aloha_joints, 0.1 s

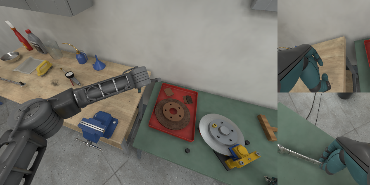R joints -19 24 45 96 22 -86 157, 278 -701 34, 63 -33 -70, -74 3 -67, 0, tips 14 41 123, 23 55 125, 7 54 124, -10 43 56. L joints 83 17 -86 79 45 -83 81, 663 39 269, 3 0 -100, -95 -30 -3, 14, tips 17 -26 107, 17 -68 108, 6 -43 74, -10 -41 66. Torso joints 442. Base. Camera 234 5 779, 61 4 -79, 7 -100 0
[1.449, 0.302, -1.496, 1.376, 0.783, -1.451, 1.407, 0.15, 0.017, -0.026, 0.107, 0.017, -0.068, 0.108, 0.006, -0.043, 0.074, -0.010, -0.041, 0.066, -0.339, 0.424, 0.785, 1.681, 0.377, -1.508, 2.737, 0.00, 0.014, 0.041, 0.123, 0.023, 0.055, 0.125, 0.007, 0.054, 0.124, -0.010, 0.043, 0.056, 0.442, 0.000, 0.000, 0.000]

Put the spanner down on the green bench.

[1.449, 0.302, -1.497, 1.375, 0.782, -1.450, 1.407, 0.15, 0.017, -0.026, 0.106, 0.017, -0.068, 0.108, 0.007, -0.043, 0.074, -0.010, -0.041, 0.066, -0.328, 0.414, 0.783, 1.677, 0.352, -1.506, 2.731, 0.00, 0.018, 0.081, 0.097, 0.018, 0.029, 0.111, 0.004, 0.034, 0.111, -0.010, 0.043, 0.056, 0.443, 0.000, 0.000, 0.000]
